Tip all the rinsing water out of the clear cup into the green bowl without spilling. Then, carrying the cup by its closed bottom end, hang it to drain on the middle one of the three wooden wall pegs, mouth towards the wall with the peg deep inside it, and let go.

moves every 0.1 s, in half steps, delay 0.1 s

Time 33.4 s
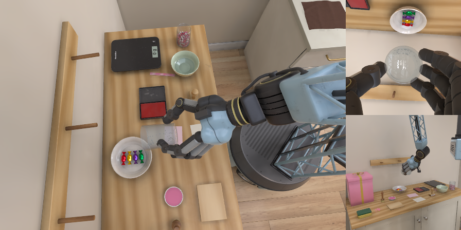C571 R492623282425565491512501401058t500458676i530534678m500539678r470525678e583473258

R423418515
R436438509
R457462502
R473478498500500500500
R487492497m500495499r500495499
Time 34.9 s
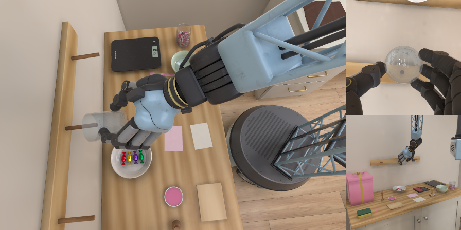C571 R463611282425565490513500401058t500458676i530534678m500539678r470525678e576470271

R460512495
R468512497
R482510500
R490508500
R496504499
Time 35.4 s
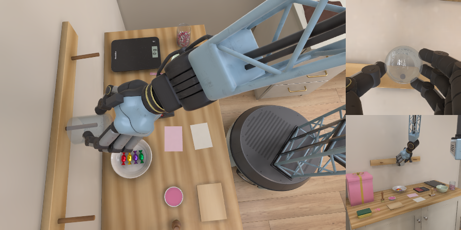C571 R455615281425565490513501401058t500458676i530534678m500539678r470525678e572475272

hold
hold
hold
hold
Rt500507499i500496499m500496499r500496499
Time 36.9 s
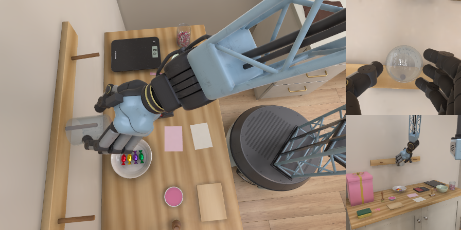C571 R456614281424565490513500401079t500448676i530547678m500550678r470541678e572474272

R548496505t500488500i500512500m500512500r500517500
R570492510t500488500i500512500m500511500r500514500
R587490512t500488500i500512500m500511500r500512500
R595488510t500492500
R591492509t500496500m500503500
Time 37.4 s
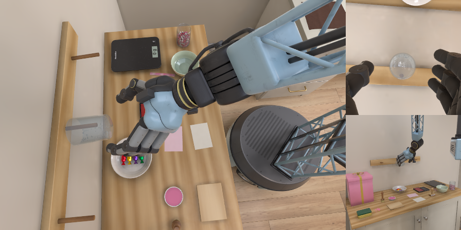C571 R475612283424564490513500401112t500432676i530564678m500566679r470564679e580467268

R567494506t500500499m500500499
R543498506t500501500
R519498504t500501500m500499500
hold
hold
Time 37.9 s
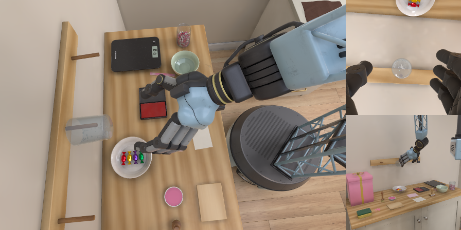C571 R485611284424564490513500401111t500432676i530565678m500566678r470565679e584464267

hold
hold
hold
hold
hold
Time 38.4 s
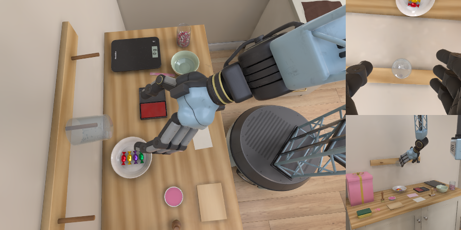C571 R485611284424565490513500401110t500432676i530565678m500565678r470565679e584464267

hold
hold
hold
hold
hold
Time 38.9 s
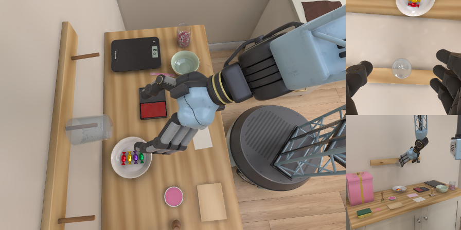C571 R485611284424565490513500401110t500432676i530565678m500565678r470565679e584464267

hold
hold
hold
hold
hold
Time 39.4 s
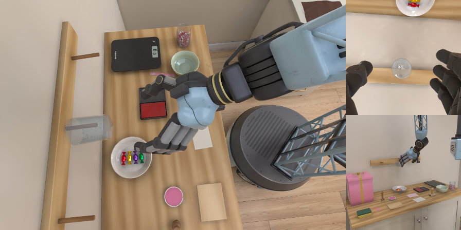C571 R485611284424565490513500401110t500432676i530565678m500565678r470565679e584464267

done
